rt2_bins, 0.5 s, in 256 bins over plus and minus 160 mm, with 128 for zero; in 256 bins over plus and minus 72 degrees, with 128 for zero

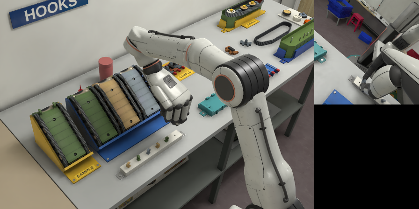R 476 -223 904, -3 1 -100, -99 11 3, 1, tips 21 48 177, 23 80 178, 9 62 103, -14 57 92, -30 56 83. Camera 83 585 1773, 37 -65 -67, -84 -54 6

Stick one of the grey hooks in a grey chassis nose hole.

0 163 112 152 129 124 195 255 128 128 128 128 128 128 128 128 128 128 128 128 128 128 128
